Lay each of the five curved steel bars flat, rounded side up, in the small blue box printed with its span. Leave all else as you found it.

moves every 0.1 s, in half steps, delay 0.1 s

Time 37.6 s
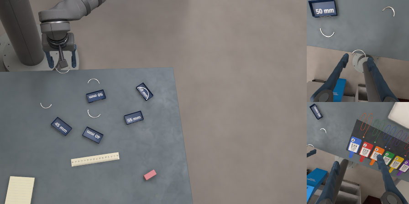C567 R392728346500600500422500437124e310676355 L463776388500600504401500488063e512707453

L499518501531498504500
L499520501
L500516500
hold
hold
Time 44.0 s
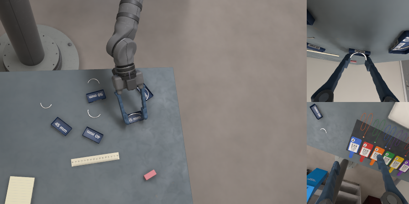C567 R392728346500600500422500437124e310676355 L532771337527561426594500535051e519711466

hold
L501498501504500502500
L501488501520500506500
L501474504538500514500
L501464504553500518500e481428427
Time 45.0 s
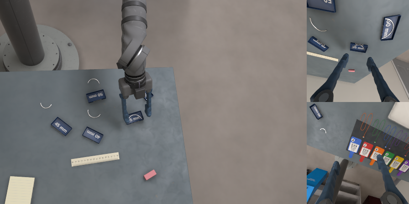C567 R392728346500600500422500437124e310676355 L531764338514591461594500534063e510695445

L499498501
hold
hold
L475486521504482507460
L448472544508462517460
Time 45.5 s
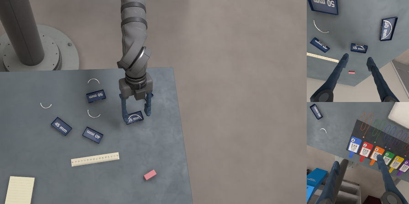C567 R392728346500600500422500437124e310676355 L530763339513592463593501536063e509695445

L416468571513436529460
L394474592517418536500e539478535
L380490605522406537460e532478528
L375504612526400536460e525478521
L374526614527398532478e514486512
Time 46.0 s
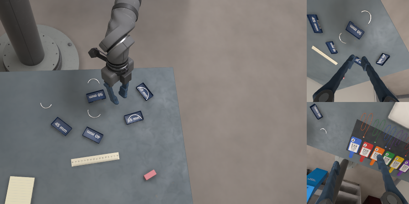C567 R392728346500600500422500437124e310676355 L510759356508597479559512580006e517691452

L374542611529400528500
L388554600528410521500
L408556584525424515500
L440544553518450510500
hold
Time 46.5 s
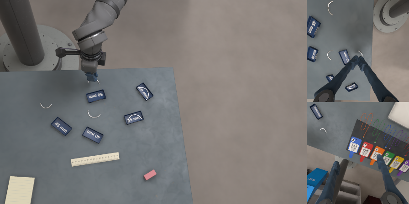C567 R392728346500600500422500437124e310676355 L489768374502600498503502600000e518691453

L488510511506490503500
hold
hold
hold
L503496500500478500500
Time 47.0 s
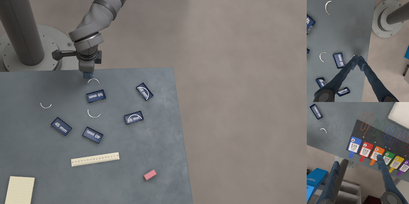C567 R392728346500600500422500437124e310676355 L487770376500600500498500600000e517691453

L506492500500452500500
L508490500500420500500
L511490500500400500500
L511492500500388500500
L513492499499382501500
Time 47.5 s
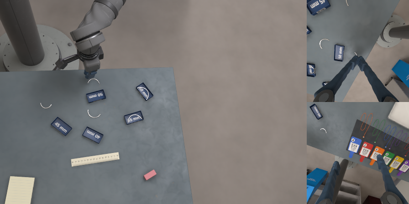C567 R392728346500600500422500437124e310676355 L489768376500600500448500586000e518687452

L513494502500380500500
L514494500500380500500
L514496500500380500500e503466497
L514498500499380501500e502466496
L514498500499380501500
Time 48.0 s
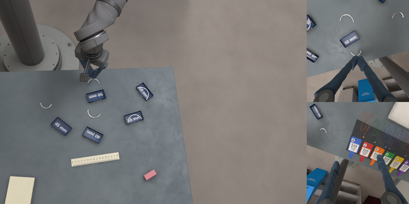C567 R392728346500600500422500437124e310676355 L492767376500600500402500518000e519681452

L513500502500380500500
L513502502501380501500
L513504499501380501500
L514504500500380500500
L513506499500380500500
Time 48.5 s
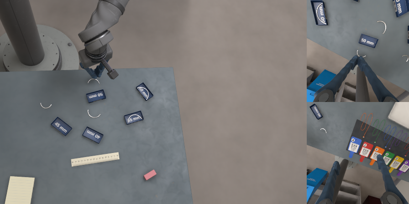C567 R392728346500600500422500437124e310676355 L494767376500600500422500438000e519676451

L513506499500380500500
L513508502500382500500
L511508500500394500500
L508510500500414500500
L506508500500444500500
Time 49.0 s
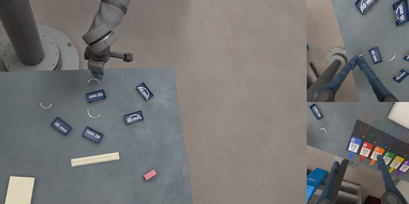C567 R392728346500600500422500437124e310676355 L497769376500600501489501401000e518672450

hold
hold
hold
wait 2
L490512501500498500500e495498494
L480524499500496500500
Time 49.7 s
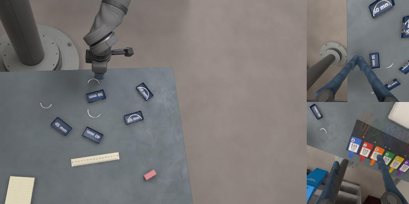C567 R392728346500600500422500437124e310676355 L497770376500600500501500400000e518671450

L470534498500494500500
L470538498
L477534499
L486528500
L493518501
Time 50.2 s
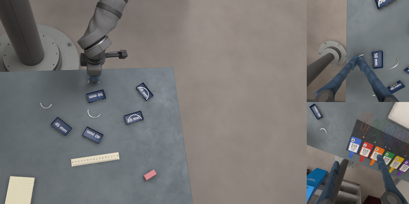C567 R392728346500600500422500437124e310676355 L492776376500600501504501400000e515675447

L493510501
L484506504
L474506508
L467506509500500500500
L466506510
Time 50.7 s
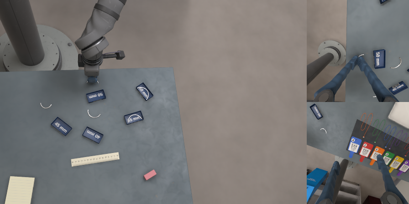C567 R392728346500600500422500437124e310676355 L490777376500600500504500400000e515674447

L471506508
L481502507
L489482505
L497462503500500500518
L521452494
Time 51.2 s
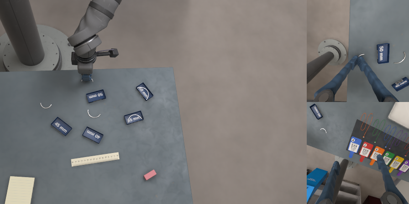C567 R392728346500600500422500437124e310676355 L485776378500600500504500400000e514672446

L540458487
L540476487
L524488494
hold
hold
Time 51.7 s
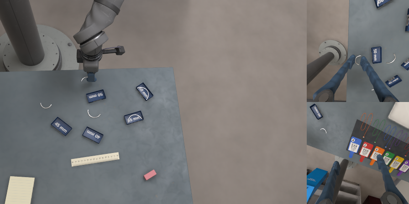C567 R392728346500600500422500437124e310676355 L491770376500600500504500400018e516670448

hold
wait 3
L484512498
L468522498
L453532497
L451534497500498500500
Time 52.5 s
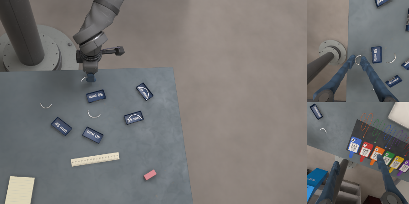C567 R392728346500600500422500437124e310676355 L488772376500600500504500400018e514671446

L465532498
L480528499500500500500
L493520498500508500500
L499510501500520500500
L501506504500546500500
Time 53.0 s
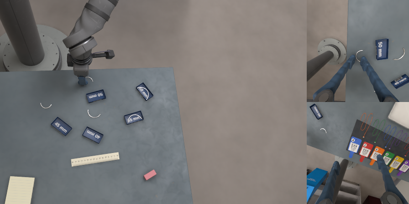C567 R392728346500600500422500437124e310676355 L482777375500600500503500400018e512674444

L503506509500570500500
L505506514500590500500
L509506519500598500500
L514506517500602500500
L516506517500602500500
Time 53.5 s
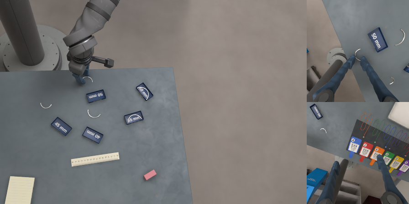C567 R392728346500600500422500437124e310676355 L483777377500600500452500412018e515678447

L518506513500602500500e515518519
L519506512501602499500e515518519
L522506509500602500500
L522506506500604500500
L523506503500602500500
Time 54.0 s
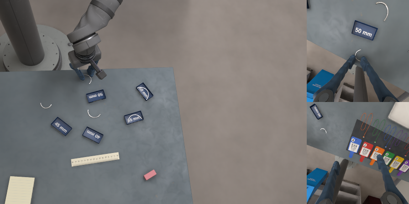C567 R392728346500600500422500437124e310676355 L486777380500600500406500465018e518682451

L520506501500602500500
L520506498500602500500
L520506495500602500500
L520506492500602500500
L516506488500602500500
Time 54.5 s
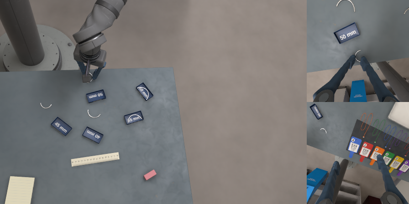C567 R392728346500600500422500437124e310676355 L490777380500600500407500536018e519687454

L513506485500602500500
L510506485500602500500
L509506483500602500500e493518496
L506506483500602500500
L505506482500602500500
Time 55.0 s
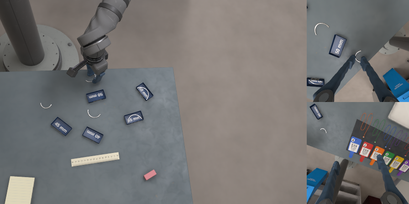C567 R392728346500600500422500437124e310676355 L493777377500600500453500588018e518691453

L502506482500598500500
L499506484499576501500
L497502491500550500500
L496484496500526500500
L497464497500506500496
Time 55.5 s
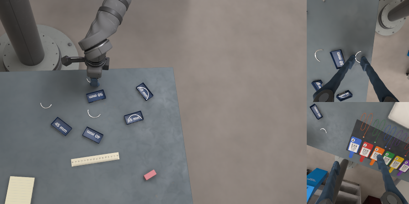C567 R392728346500600500422500437124e310676355 L493777374500600500506500600018e517694452

L499460496500480500500
L499472493500454500500
L496488490500424500500
L495494489500400500500
L493494487500386500500e492470483
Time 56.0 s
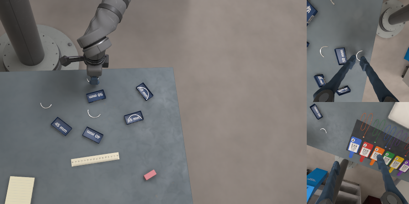C567 R392728346500600500422500437124e310676355 L493772373500600500481500598014e517689451

L495494486500382500500
L495494486500380500500
L495494486500380500500
L492494486500380500500
L495494486500382500500
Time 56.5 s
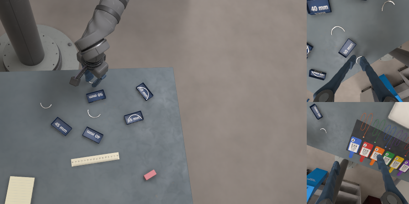C567 R392728346500600500422500437124e310676355 L491771370500600500414500551014e514683447

L493496487500394500500
L496496490500412500500
L497498494500442500500
hold
L499500499
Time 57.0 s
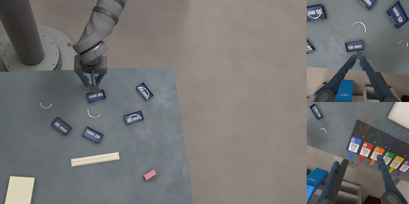C567 R392728346500600500422500437124e310676355 L490770368500600500400500490014e512680445

hold
hold
hold
L506524500e500508500
L511544500
L511550500
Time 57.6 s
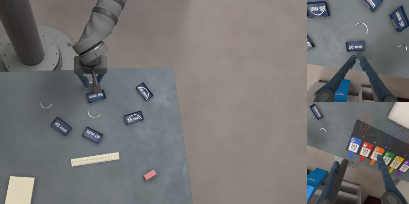C567 R392728346500600500422500437124e310676355 L491771368500600500401500488014e512682444

L508538500
L503522503
L501512507
L500506517
L498506527500498500500
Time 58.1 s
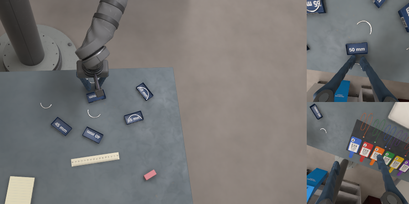C567 R392728346500600500422500437124e310676355 L492777368500600500401500488014e512684445

L498506535
L496506537
L496506534
L495504535
L498504535
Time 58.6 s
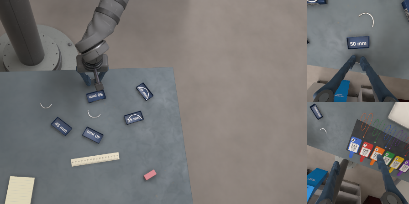C567 R392728346500600500422500437124e310676355 L491777374500600500401500487014e516683449

L498504532
L498502524
hold
hold
hold
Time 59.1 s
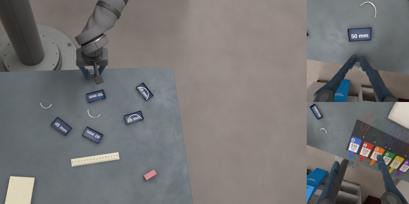C567 R392728346500600500422500437124e310676355 L491777379500600500401500487014e519682452

hold
hold
L500502503
L500502508
L500502514
L500504514
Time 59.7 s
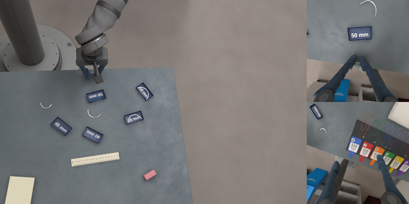C567 R392728346500600500422500437124e310676355 L491777380500600500401500487014e519682452

L498500510
L500486506
L500472506500500500539
L498470518504500502500
L495480535510500502500
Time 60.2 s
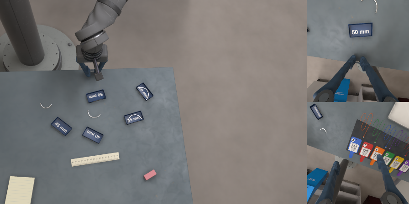C567 R392728346500600500422500437124e310676355 L490774382500600500401500487014e521679454

L494492549513502502500
L494498552514502500500
L496500540511502500500
hold
hold
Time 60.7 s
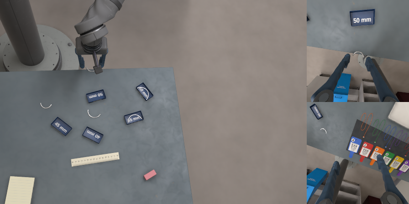C567 R392728346500600500422500437124e310676355 L489773390499600508401500488053e522677456

L499500501501500501500
hold
hold
L500508500516500502500
L500514500528500504500
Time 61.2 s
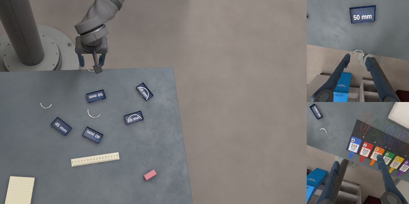C567 R392728346500600500422500437124e310676355 L489773391499599510401500488053e522678455

L500520500540500504500
L499522501542500504500
L499522501531500504500
L497522500
L500518500
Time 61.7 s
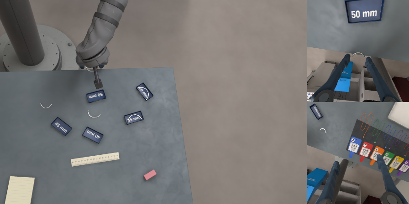C567 R392728346500600500422500437124e310676355 L489777391495594533401499488053e511683444

hold
hold
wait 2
L499500501500500500484
hold
L500500500
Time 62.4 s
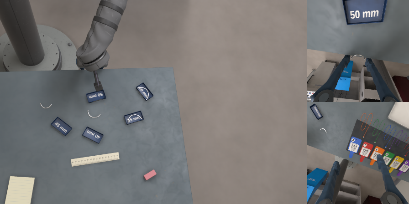C567 R392728346500600500422500437124e310676355 L489779391496594534401500488053e510684443

hold
hold
hold
L500494500
L500482500
L502464496
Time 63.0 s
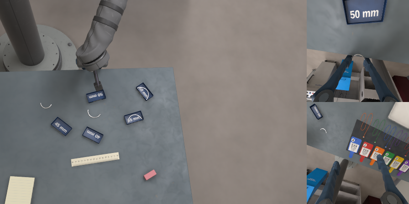C567 R392728346500600500422500437124e310676355 L489778391496594534401500488040e510683443

L500442489
L502440484
L500458489
hold
hold
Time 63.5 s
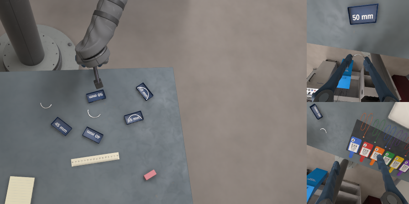C567 R392728346500600500422500437124e310676355 L489769389496594534401500488040e511678443

hold
hold
L495496483493482498500
L488494467486464497500e503484503
L480490444479440495500
L476490431473424495500
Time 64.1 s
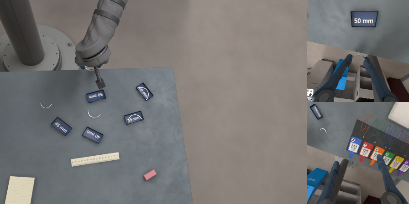C567 R392728346500600500422500437124e310676355 L488768385492596527404500472040e511676443

L473490421470414498500
L471492417469410502500
L470492416470408509500
L470494416473408515500
L470494416474408522500e511498512
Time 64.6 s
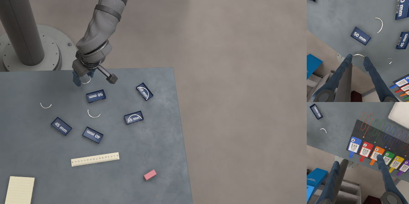C567 R392728346500600500422500437124e310676355 L482766368482598500439489422040e513674445

L470496416475408526500
L470496416478410532500
L471498417481412535500
L473500416483414541500
L473500416483414546500
